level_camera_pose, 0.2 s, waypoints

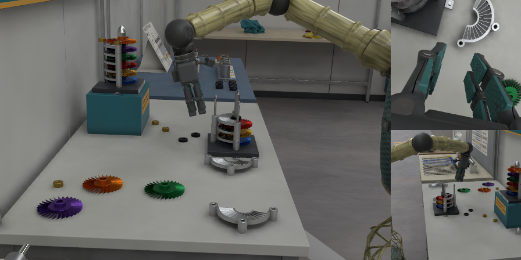R 16 394 1484, 25 97 1, -2 1 -100, 39. Base. Camera 579, 1 30 95, 100 -3 0
R504599621525597501498501400039 B500500500

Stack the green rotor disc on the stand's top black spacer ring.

R500604609520598501498501400039
